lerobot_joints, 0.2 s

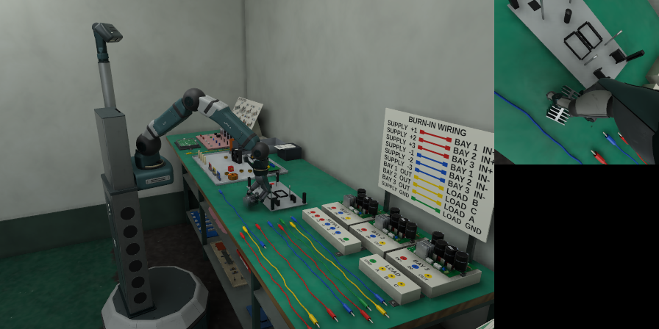R joints 51 44 86 49 -46, 380 -417 845, -60 5 -80, 80 -8 -60, 0, tips 73 40 110, 22 44 117, 6 35 74. Torso joints 581. Base. Camera -325 -1685 1527, 45 83 -33, 88 -48 -3
{"j1.pos": 51.0, "j2.pos": 44.4, "j3.pos": 86.0, "j4.pos": 49.4, "j5.pos": -45.7, "grip.pos": 0, "thumb_x.pos": 73.0, "thumb_y.pos": 40.5, "thumb_z.pos": 109.9, "index_x.pos": 21.5, "index_y.pos": 43.7, "index_z.pos": 116.6, "middle_x.pos": 6.0, "middle_y.pos": 34.6, "middle_z.pos": 74.0, "t1.pos": 581.1, "forward.pos": 0.0, "left.pos": 0.0, "turn_left.pos": 0.0}

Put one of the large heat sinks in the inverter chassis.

{"j1.pos": 50.4, "j2.pos": 40.3, "j3.pos": 84.9, "j4.pos": 54.5, "j5.pos": -47.1, "grip.pos": 0, "thumb_x.pos": 59.0, "thumb_y.pos": 54.1, "thumb_z.pos": 112.1, "index_x.pos": 20.5, "index_y.pos": 40.0, "index_z.pos": 114.5, "middle_x.pos": 6.0, "middle_y.pos": 34.5, "middle_z.pos": 74.0, "t1.pos": 581.2, "forward.pos": 0.0, "left.pos": 0.0, "turn_left.pos": 0.0}
